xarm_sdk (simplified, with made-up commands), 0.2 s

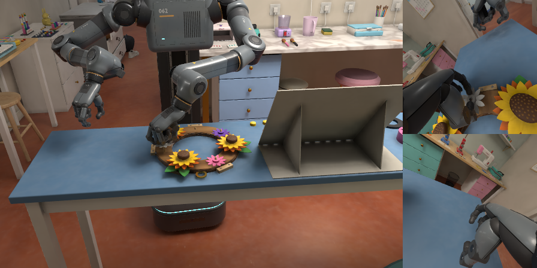R 488 -354 84, 1 0 -100, 82 -57 1, 26, tips 17 17 107, 27 76 109, 6 43 75, -13 40 67. L 615 -120 46, -1 -1 -100, -36 93 0, 6, tips 17 -30 108, 25 -60 109, 6 -45 64, -14 -43 56. Base. Camera 1541 -133 603, -86 13 -49, 16 99 -2
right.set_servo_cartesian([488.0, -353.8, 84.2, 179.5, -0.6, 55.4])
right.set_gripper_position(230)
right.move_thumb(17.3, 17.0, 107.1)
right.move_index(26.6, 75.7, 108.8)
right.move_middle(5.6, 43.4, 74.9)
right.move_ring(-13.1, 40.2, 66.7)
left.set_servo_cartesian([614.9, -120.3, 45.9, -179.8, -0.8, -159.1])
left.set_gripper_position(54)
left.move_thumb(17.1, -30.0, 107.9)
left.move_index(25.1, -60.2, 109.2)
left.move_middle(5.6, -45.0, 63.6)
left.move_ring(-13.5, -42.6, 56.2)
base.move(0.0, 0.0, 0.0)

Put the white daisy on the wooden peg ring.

right.set_servo_cartesian([488.0, -353.8, 84.3, 179.5, -0.6, 55.4])
right.set_gripper_position(234)
right.move_thumb(17.4, 17.0, 107.0)
right.move_index(26.2, 75.5, 108.8)
right.move_middle(5.6, 43.4, 75.0)
right.move_ring(-13.2, 40.2, 66.2)
left.set_servo_cartesian([615.7, -120.9, 42.8, -180.5, -5.1, -154.9])
left.set_gripper_position(0)
left.move_thumb(19.5, -38.2, 104.7)
left.move_index(24.2, -53.0, 105.5)
left.move_middle(5.6, -45.0, 63.5)
left.move_ring(-13.4, -42.4, 56.6)
